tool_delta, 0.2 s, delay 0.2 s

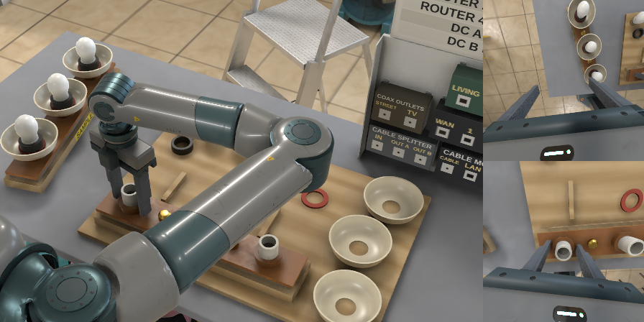R -226 983 902, 0 100 0, 77 0 -63, 66. L -591 713 1193, 0 100 0, 90 0 -43, 128. Base. Camera 1917, 0 70 72, 100 1 0

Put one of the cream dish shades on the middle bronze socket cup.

R509509447500500506509 L500500500 B500500500
